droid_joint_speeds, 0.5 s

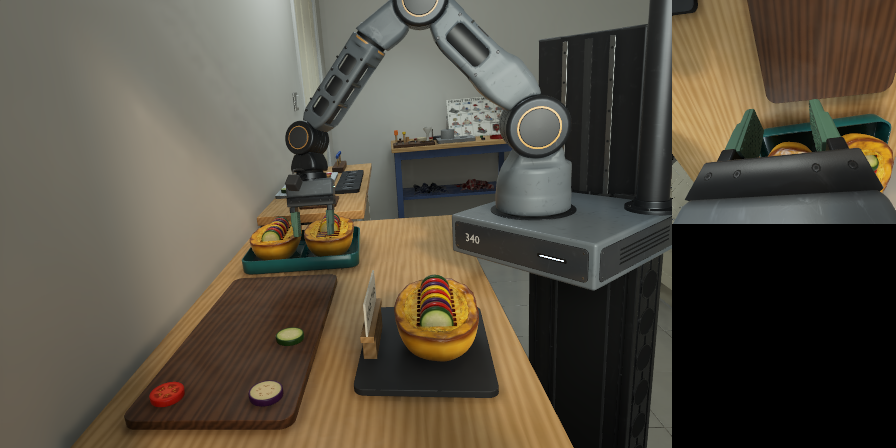R joints 44 33 108 22 43 67, 407 -272 968, 16 20 -97, 78 -62 1, 58. Torso joints 578. Base. Camera 902 586 1253, -52 -81 -27, -82 56 -10

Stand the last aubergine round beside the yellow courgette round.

[-0.47, 0.14, -0.11, 0.75, 0.01, -0.12, 0.38, 0.000, 0.000, 0.000, 0.000]
